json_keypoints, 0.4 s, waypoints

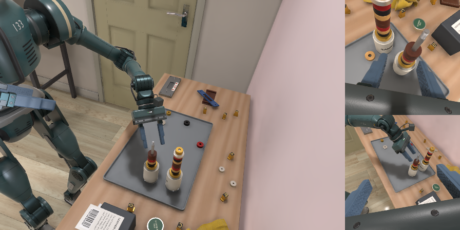R 378 -88 429, 31 77 -56, 94 -17 28, 110. L 540 155 161, 55 -44 -71, -63 -78 0, 51. Base. Camera 804 -300 758, -31 69 -66, 86 49 10
{"right": {"points": [341.2, -180.8, 495.4, 316.7, -76.8, 410.6, 439.5, -99.5, 446.9]}, "left": {"points": [473.6, 208.7, 246.2, 517.3, 127.7, 161.4, 561.7, 182.9, 161.2]}, "base": [0.0, 0.0, 0.000]}

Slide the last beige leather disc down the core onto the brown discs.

{"right": {"points": [341.5, -180.7, 495.2, 317.0, -76.7, 410.3, 439.8, -99.4, 446.6]}, "left": {"points": [577.5, 273.5, 148.0, 597.8, 181.1, 66.1, 656.0, 221.5, 65.6]}}
